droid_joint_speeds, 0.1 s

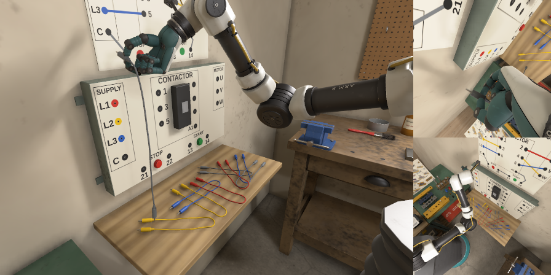R joints 48 53 100 57 -93 149, 573 -463 507, 89 45 -12, 11 -45 -88, 1, tips 18 35 107, 18 56 108, 6 45 63, -10 43 56, -22 42 51. Torso joints 448. Base. Camera 471 105 549, -14 -90 -41, -99 16 -2

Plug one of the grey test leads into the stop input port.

[0.00, 0.00, 0.00, 0.00, 0.00, 0.00, 1.00, 0.000, 0.000, 0.000, 0.000, 0.000, 0.000, 0.000, 0.000, 0.000, 0.000, 0.000, 0.000, 0.000, 0.000, 0.000, 0.000, 0.000, 0.000, 0.00]
